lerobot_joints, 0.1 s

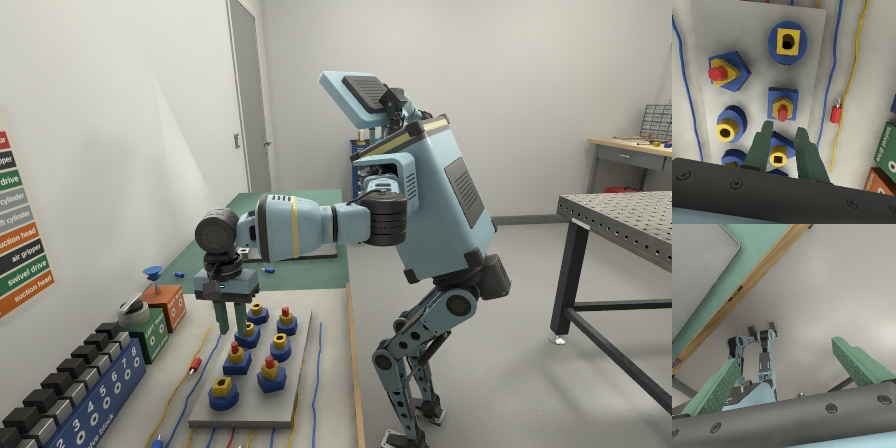R joints 160 66 -84 123 -48 115 -112, 307 -303 331, 0 0 -100, 0 -100 0, 110. L joints 110 120 -82 84 -86 91 73, 160 760 102, 0 0 -100, 95 32 1, 27. Torso joints 397. Base. Camera -337 1185 528, 48 -81 -33, -87 -49 -4
{"right_j1.pos": 160.0, "right_j2.pos": 66.0, "right_j3.pos": -84.5, "right_j4.pos": 122.8, "right_j5.pos": -48.1, "right_j6.pos": 115.1, "right_j7.pos": -112.5, "right_grip.pos": 100, "left_j1.pos": 110.1, "left_j2.pos": 119.8, "left_j3.pos": -82.5, "left_j4.pos": 83.7, "left_j5.pos": -86.4, "left_j6.pos": 91.2, "left_j7.pos": 73.0, "left_grip.pos": 24, "t1.pos": 396.9, "forward.pos": 0.0, "left.pos": 0.0, "turn_left.pos": 0.0}

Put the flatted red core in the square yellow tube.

{"right_j1.pos": 160.0, "right_j2.pos": 66.0, "right_j3.pos": -84.5, "right_j4.pos": 122.8, "right_j5.pos": -48.2, "right_j6.pos": 115.1, "right_j7.pos": -112.5, "right_grip.pos": 100, "left_j1.pos": 108.8, "left_j2.pos": 119.3, "left_j3.pos": -80.9, "left_j4.pos": 91.8, "left_j5.pos": -85.7, "left_j6.pos": 91.5, "left_j7.pos": 74.7, "left_grip.pos": 24, "t1.pos": 396.9, "forward.pos": 0.0, "left.pos": 0.0, "turn_left.pos": 0.0}
